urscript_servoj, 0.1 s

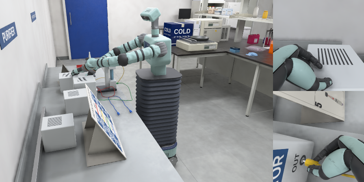R joints 64 29 -65 67 -154 57 -17, 661 -60 904, 67 65 -36, 11 -57 -82, 3, tips 15 29 105, 13 51 105, 6 38 53. L joints 80 29 -79 57 -145 34 -76, 713 20 999, 30 -67 -68, -92 -40 -1, 14, tips 15 -21 104, 14 -59 105, 6 -37 62. Torso joints 297. Base. Camera 605 1808 1582, -21 -90 -39, -97 23 1
servoj([1.1184, 0.5019, -1.1417, 1.1723, -2.6885, 1.0000, -0.3046]) # right
rq_move(247) # right
set_thumb([0.015, 0.029, 0.105]) # right
set_index([0.013, 0.051, 0.105]) # right
set_middle([0.006, 0.038, 0.053]) # right
servoj([1.4003, 0.4989, -1.3735, 0.9879, -2.5346, 0.5938, -1.3269]) # left
rq_move(209) # left
set_thumb([0.015, -0.021, 0.104]) # left
set_index([0.014, -0.059, 0.105]) # left
set_middle([0.006, -0.037, 0.062]) # left
set_torso([0.297])
set_base([0.000, 0.000, 0.0000])

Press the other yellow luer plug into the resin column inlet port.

servoj([1.1214, 0.4990, -1.1406, 1.1638, -2.6833, 0.9983, -0.3107]) # right
rq_move(255) # right
set_thumb([0.015, 0.035, 0.103]) # right
set_index([0.014, 0.045, 0.103]) # right
servoj([1.3971, 0.4871, -1.3777, 0.9720, -2.5239, 0.5918, -1.3339]) # left
rq_move(255) # left
set_thumb([0.013, -0.033, 0.101]) # left
set_index([0.014, -0.046, 0.102]) # left
set_middle([0.006, -0.036, 0.059]) # left
set_base([0.000, 0.000, -0.0001])
